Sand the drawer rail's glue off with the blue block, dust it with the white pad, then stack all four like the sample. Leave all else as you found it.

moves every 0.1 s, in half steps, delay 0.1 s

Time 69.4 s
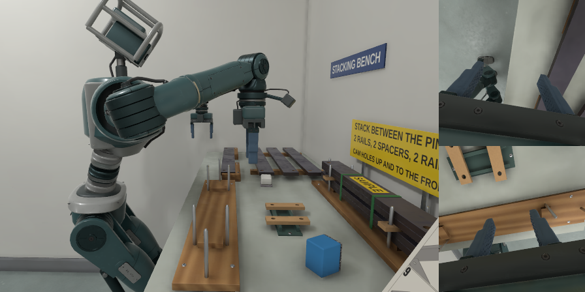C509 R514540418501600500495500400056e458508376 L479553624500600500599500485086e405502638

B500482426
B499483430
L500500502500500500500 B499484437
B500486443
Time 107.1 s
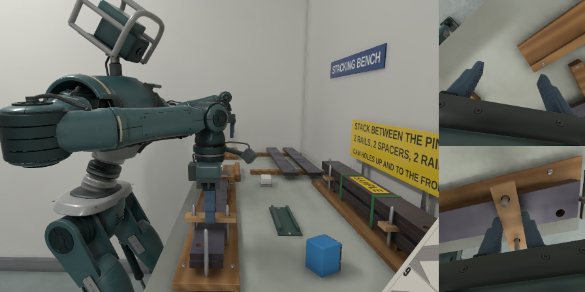C509 R492568399501600500495500400031e432515355 L506556635500600500578500563086e434519620

R500514500
hold
hold
R500500500500500500512
hold
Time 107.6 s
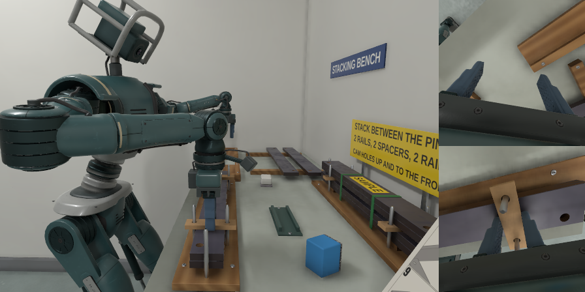C509 R492571399501600500495500400031e431516355 L506556635500600500578500563086e434519620

hold
hold
R500496500500500500513
R500478500
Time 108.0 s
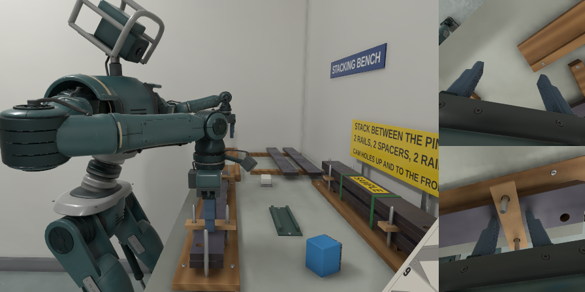C509 R492571399501600500495500400043e431516355 L506556635500600500578500563086e434519620

R500454498
R495430492
R489418485
R477420468
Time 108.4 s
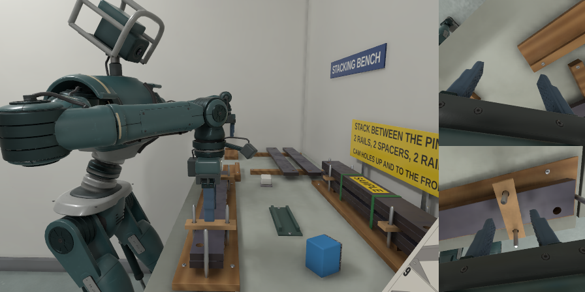C509 R492562398501600500495500400056e431514355 L506556635500600500578500563086e434519620

R468434454
R468454450
R473472458
R484486475
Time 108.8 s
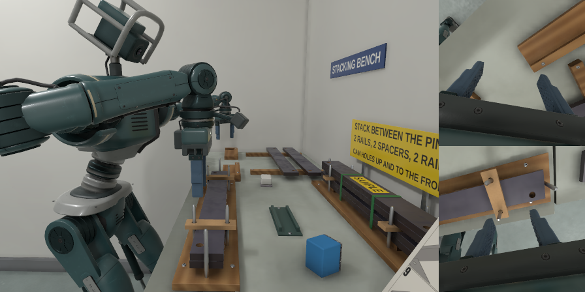C509 R486548390501600500495500400056e423510353 L506556635500600500578500563086e434519620

hold
hold
hold
hold
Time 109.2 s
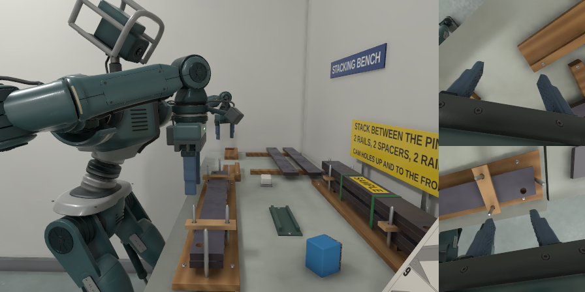C509 R484546387501600500495500400056e419510353 L506556635500600500578500563086e434519620

hold
B499503494
B497508483
B494514470
B492520459
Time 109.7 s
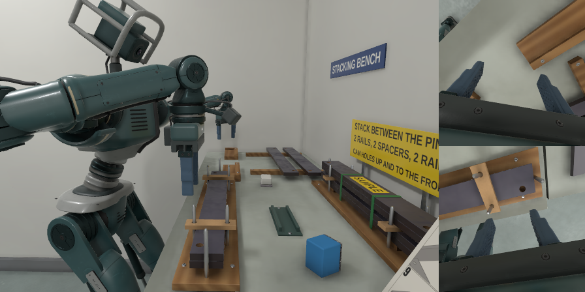C509 R482546387501600500494500400056e417510354 L507555635500600500578500562086e437519620

B491525448
B490529439
B488532432
B487535427
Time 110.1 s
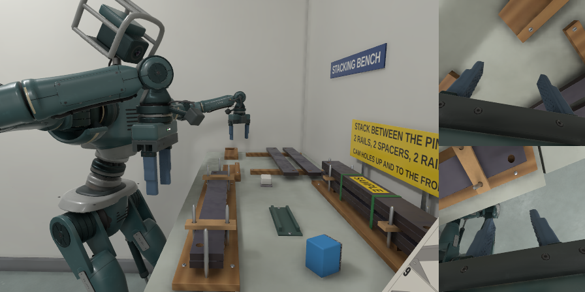C509 R464546388501600500478500402056e395510365 L527556629500600500587500549086e454519625

B487536424
B487537422
B487537423
B488536425
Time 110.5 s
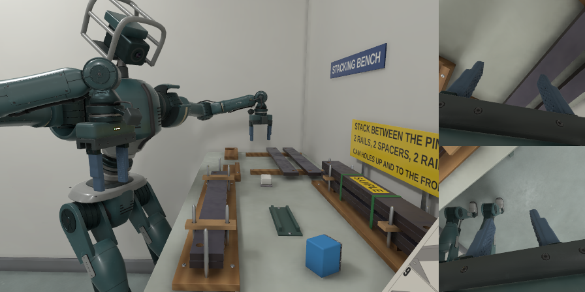C509 R438546394501600500457500410056e366510387 L554556615500600500596500528086e482519628

B489534429
B489530437
B490526445
B492521455
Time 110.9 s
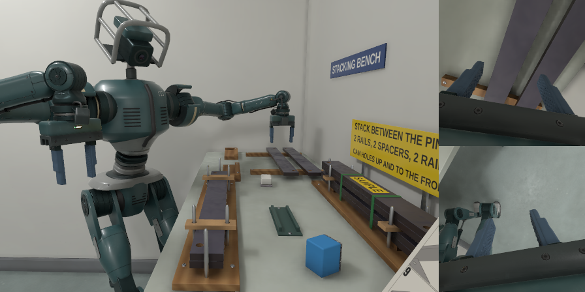C509 R416546405501600499439500421056e343510414 L576556597500600500600500507086e508519625

B494516465
B496510477
B498505489
hold
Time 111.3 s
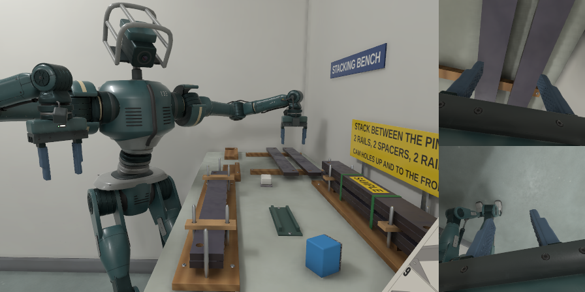C509 R405546413501600499430500428056e334510429 L585556586500600500600500496086e521519621

hold
hold
hold
L509510517
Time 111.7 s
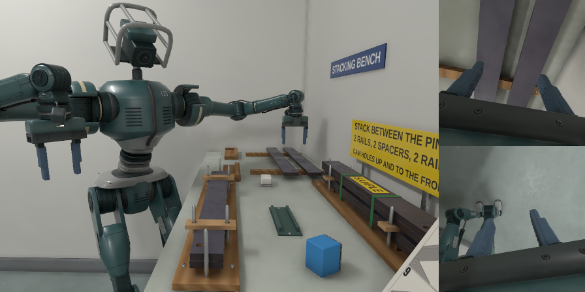C509 R405546413500600499430500428056e334510430 L585556585500600500600500496086e521519620

L521522537
L531534558
L535540567
L540544573
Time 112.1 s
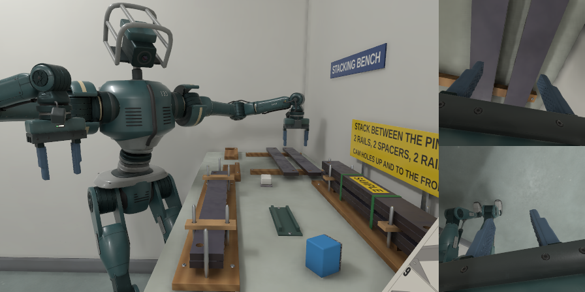C509 R405546413500600499430500428056e334510430 L589560592500600500600500496086e521519621

L540542571502502498500
L533534562
L526526546
L514514525
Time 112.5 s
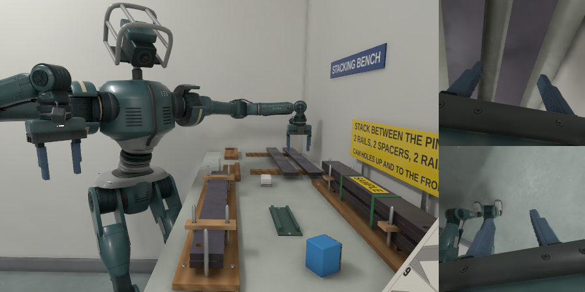C509 R405546413500600499430500428056e334510430 L597569607500600500600500495086e523517619

hold
L500500500500500500500
hold
hold
hold
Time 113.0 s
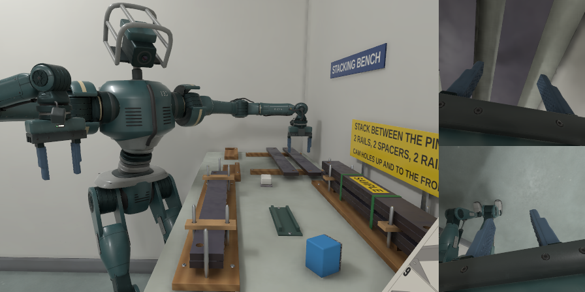C509 R405546413500600499430500428056e334510430 L599570610500600500600500495086e524516618

hold
hold
hold
L498500500
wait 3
L502522502500500500490e500506498
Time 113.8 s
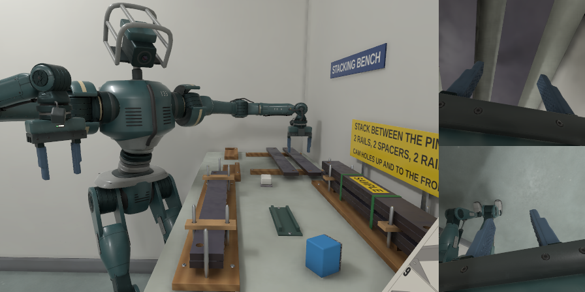C509 R405546413500600499430500428056e334510430 L599570610500600500600500495086e524516618

L504544504e506506494
L504548504
L502538500
L500522500
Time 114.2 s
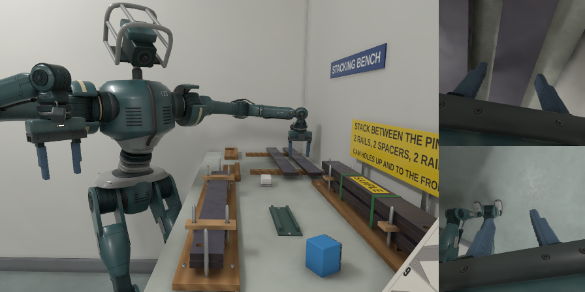C509 R405546413501600499430500428056e334509430 L599577610500600500600500495076e525517617

hold
hold
L500498500500500500480
hold
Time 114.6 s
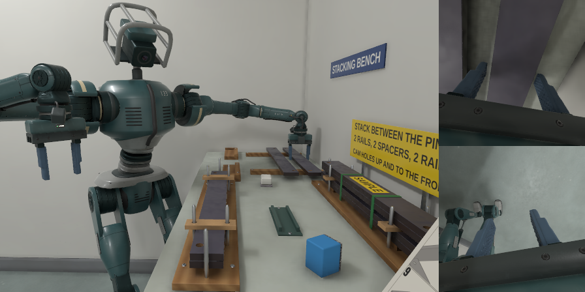C509 R405546413500600499430500428056e334509430 L600580610500600500600500495076e525517617

hold
hold
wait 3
L500500500500500500490
hold
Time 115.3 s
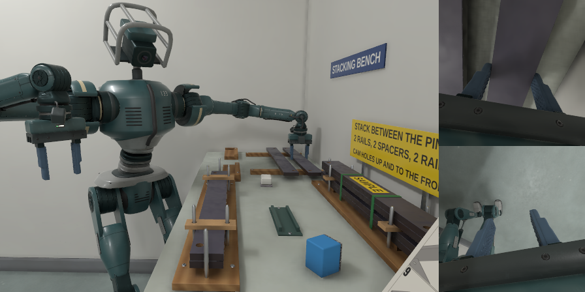C509 R405546413500600499430500428056e334509430 L600580610500600500600500495062e525517617

hold
hold
hold
L500472500
L500440500
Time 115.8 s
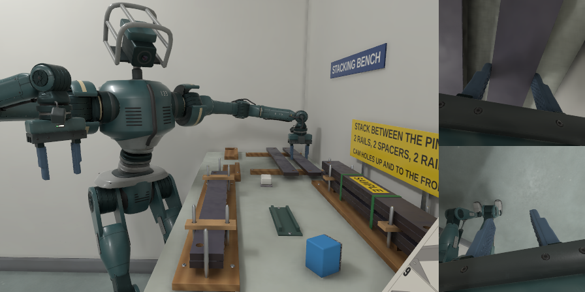C509 R405546413500600499430500428056e334509430 L599580610500600500600500495062e525517617

L500410496
L498392494
L486396475
L470410452e494508504
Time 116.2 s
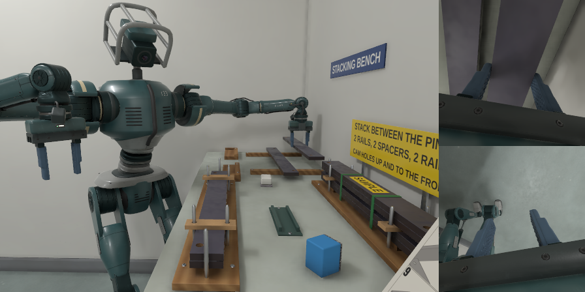C509 R405546413500600499430500428056e334509430 L599560610500600500600500495062e524516618

L454442429e485520511
L443474412
L436494405
L436498405
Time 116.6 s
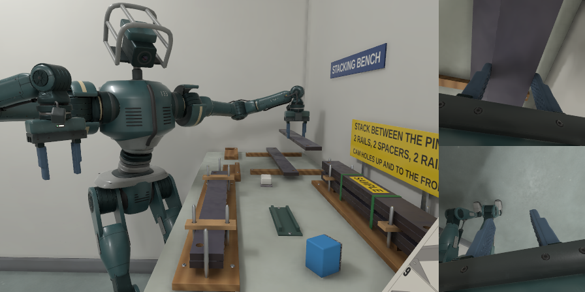C509 R405546413500600499430500428056e334510430 L589550594501600501600499496062e522518620

L436498403
L434500403
L434500403
L434500401
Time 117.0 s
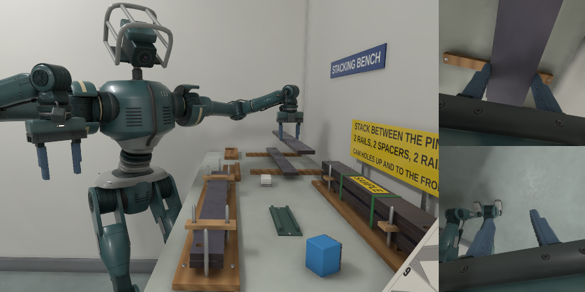C509 R405546413500600499430500428056e334510430 L575550574501600501600499496062e521519621

L434498401
L436500403
L434500403
L434500401
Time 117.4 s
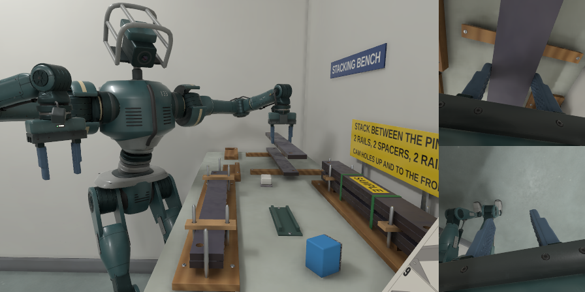C509 R405546413500600499430500428056e334510430 L562550554501600501600499496062e525515618

L434498401
L434500403
L434500403
L434500403e538458427
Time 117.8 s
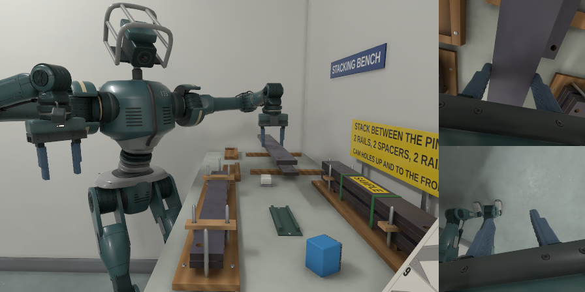C509 R405546413500600499430500428056e334510430 L549550534501600501600499496062e532509608

L434498401e536450419
L434498403
L434500403
L436500403
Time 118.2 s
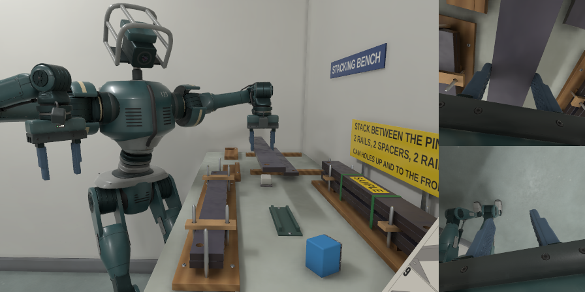C509 R405546413500600499430500428056e334510430 L535550513501600501600499495062e540499590

L436500403
L434498403e503466387
L434498403e495470388
L436500403e487476387
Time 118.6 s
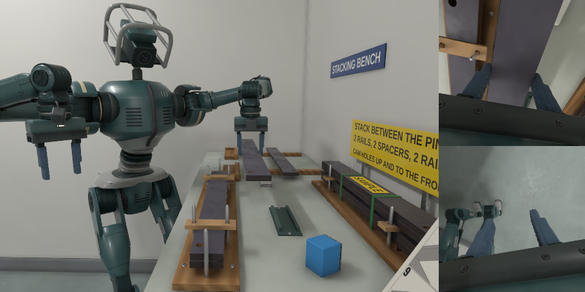C509 R405546413500600499430500428056e334510430 L522550493501600501600499495062e543492568

L436500403e479484389
L436498405e472488392
L434500403e464492392
L436500403e456494395
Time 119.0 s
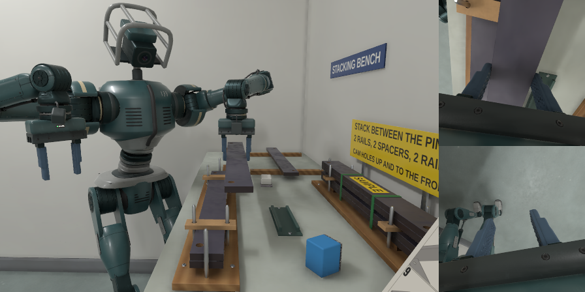C509 R405546413500600499430500428056e334510430 L508550473500600501600500495062e539488544

L436498403
L441500408
L452508425
L468518448
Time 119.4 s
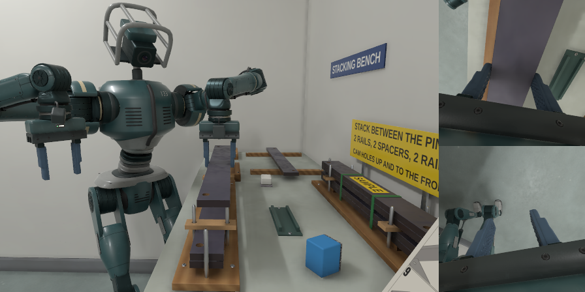C509 R405546413500600499430500428056e334510430 L495551453500600501600500495062e529488522

L484514473
hold
hold
hold
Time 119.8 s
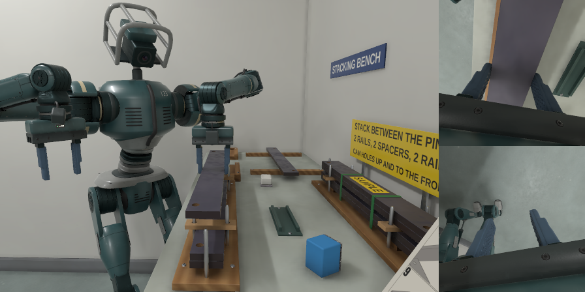C509 R405546413500600499430500428056e334510430 L492554448500600500600500495062e524490516

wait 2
L504504500
L508510499
L508518499
L502520500
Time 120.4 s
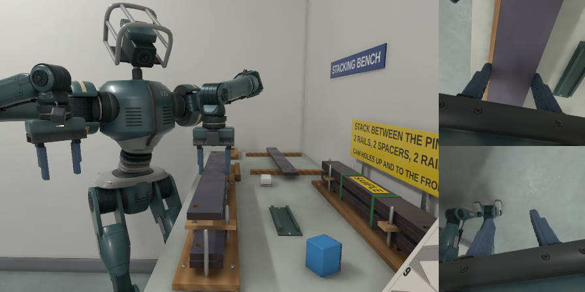C509 R405546413500600499430500428056e334510430 L493555448500600500600500495062e525491516

L500522502
L498524500
L500532500
L500538500
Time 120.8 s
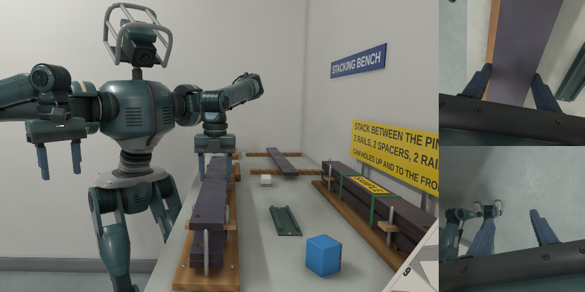C509 R405546413500600499430500428056e334510430 L494560448500600500600500495062e525494515

L500534502
L498522500
L498510500
hold
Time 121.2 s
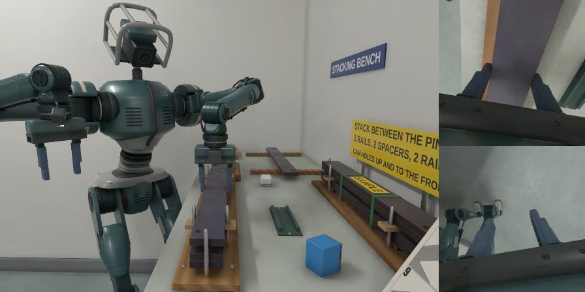C509 R405546413500600499430500428056e334510430 L494567448500600500600500495062e525497514

hold
L500500502500500500511
hold
hold
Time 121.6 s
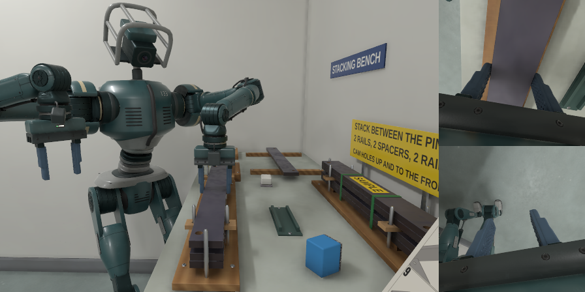C509 R405546413500600499430500428056e334510430 L493568448500600500600500495068e525498514

hold
L502486500500500500513
L502460502
L512442521
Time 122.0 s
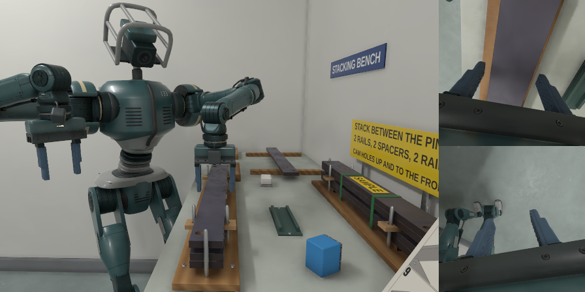C509 R405546413500600499430500428056e334510430 L494566448500600500600500495085e525497515

L526442552
L538454577e542464575
L543470591
L546484599
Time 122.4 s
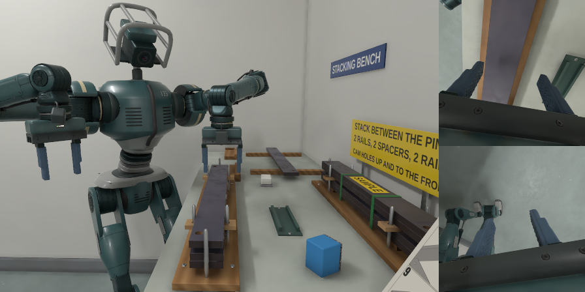C509 R405546413500600499430500428056e334510430 L500554460500600500600500495086e531490525

L548490601
L550492600
L548494601
L548496601
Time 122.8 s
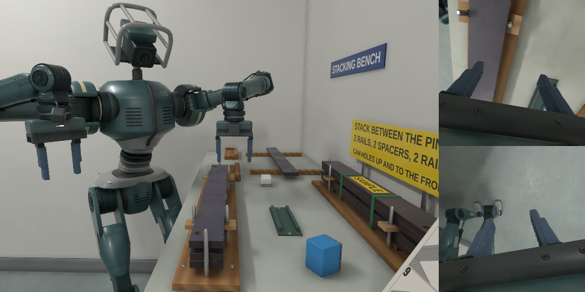C509 R405546413501600499430500428056e334510430 L510552482500600500600500495086e540489547

L548500599e513516613
L550504598e503518614
L550506600
L548510601
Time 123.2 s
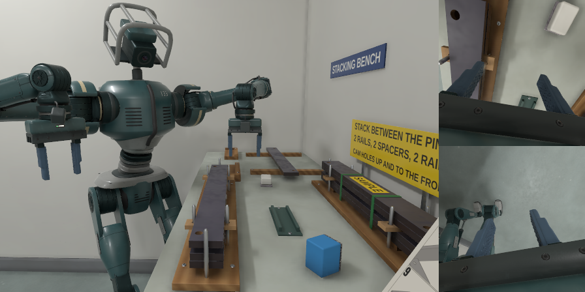C509 R405546413501600499430500428056e334510430 L520552503500600500600500495086e543492571

L548514599
L548514597
L548516599
L550516598
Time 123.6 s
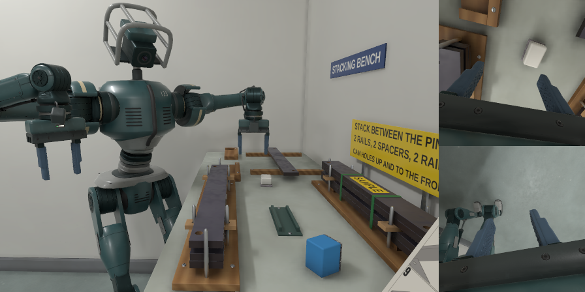C509 R405546413501600499430500428056e334510430 L531555524500600500600500495086e538502596

L550516596
L550516596
L548518599e435552569
L548518599e436548557
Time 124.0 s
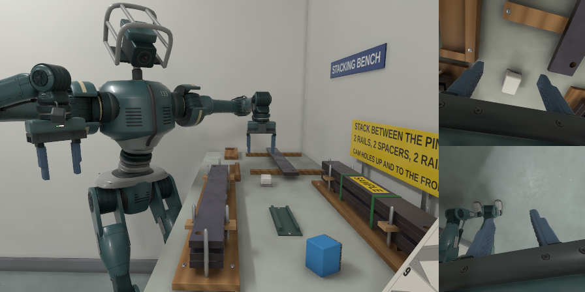C509 R405546413501600499430500428056e334510430 L541559545500600500600500495086e526514616

L550518596e439542547
L550516596e441526543
L550516598e447512536
L550516598e454494532
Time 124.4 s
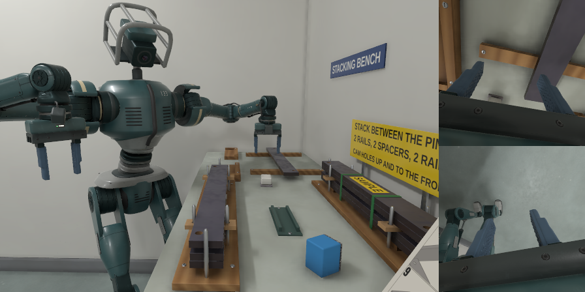C509 R405546413501600499430500428056e334509430 L552562566500600500600500495086e513523627

L550516598e460488527
L550516598e465496521
L550516596
L550518596
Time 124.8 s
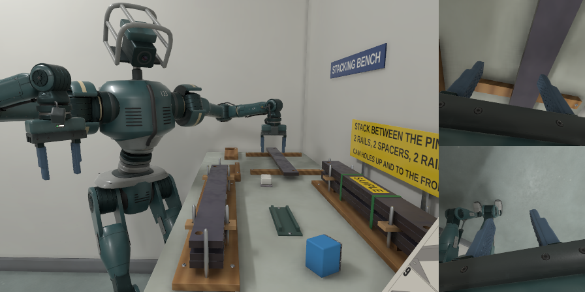C509 R405546413501600499430500428056e334510430 L562566587500600500600500495086e504522633

L548518597e490500505
L545516591e494502502
L538512575e504502498
L526508548
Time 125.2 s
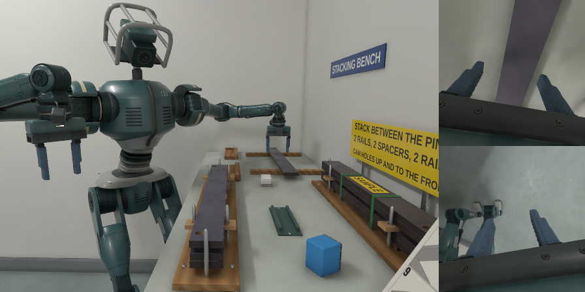C509 R405546413500600499430500428056e334510430 L572570607500600500600500495086e501522634

L512504519
hold
hold
hold
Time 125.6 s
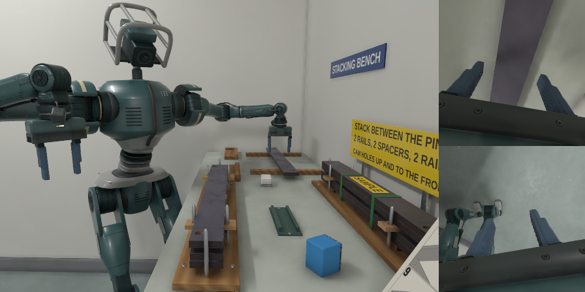C509 R405546413500600499430500428056e334509430 L574570611500600500600500495086e502522634

hold
L502522502500500500490
L502544504
L502548502
L500538500
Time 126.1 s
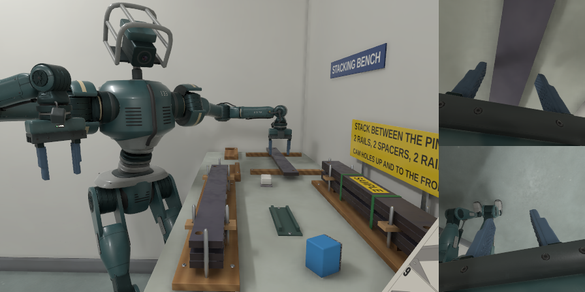C509 R405546413500600499430500428056e334509430 L574575612500600500600500495076e502522634

L500522500
hold
hold
L500500500500500498480
